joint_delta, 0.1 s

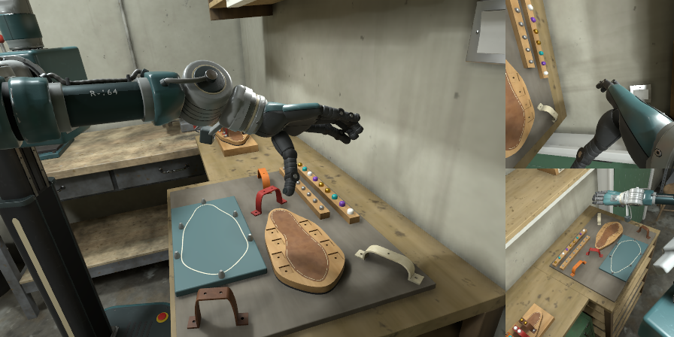R joints 100 68 -104 98 52 -32 0, 671 -339 204, 55 -39 -74, 72 66 19, 96, tips 15 -36 107, 21 130 107, 4 131 108, -13 131 104, -30 123 86. Torso joints 704. Base. Camera 559 -780 415, -1 91 -41, 100 -2 -8

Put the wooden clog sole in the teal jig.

R490478507479593441599500t500500500i500500500m500500500r500500500l500502497 T506 B500500500
